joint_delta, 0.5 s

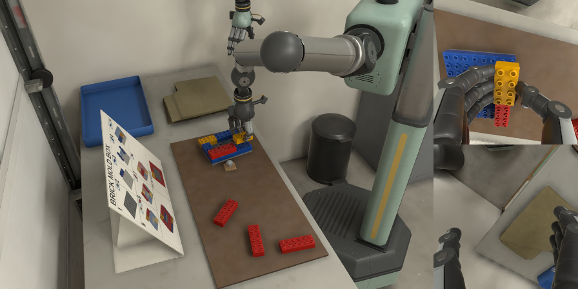R joints 127 -1 -120 78 -69 42 77, 559 23 233, 0 0 -100, 0 100 0, 126, tips 0 -75 145, 23 74 147, 0 74 147, -23 74 147. L joints -26 116 14 133 -63 7 110, 369 380 87, 1 1 -100, -83 55 -1, 25, tips 0 21 144, 23 -21 147, 0 -22 146, -23 -22 146. Torso joints 671. Base. Camera -160 1326 938, 43 -64 -64, -85 -52 -6

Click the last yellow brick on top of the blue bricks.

L482480487487519480480485t500468483i500520493m500519494r500519493 B500500500
